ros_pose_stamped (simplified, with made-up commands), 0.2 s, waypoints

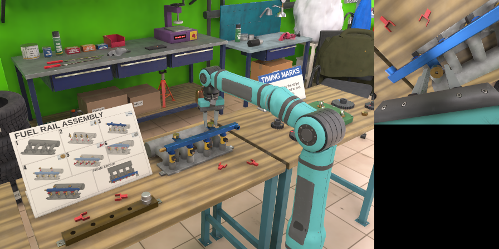R 614 -43 149, 0 0 -100, 40 92 0, 38. Base. Camera -399 882 816, 71 -55 -44, -62 -78 -2
pose: {position: {x: 0.6144, y: -0.0433, z: 0.1493}, orientation: {x: -0.204, y: -0.979, z: -0.001, w: 0.001}}
gripper: {position: 0.0377}
base: {forward: 0.0000, left: 0.0000, turn_left: 0.000}

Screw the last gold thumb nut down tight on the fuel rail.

pose: {position: {x: 0.6143, y: -0.0435, z: 0.1501}, orientation: {x: 0.073, y: -0.997, z: -0.001, w: 0.002}}
base: {forward: 0.0001, left: 0.0002, turn_left: 0.000}
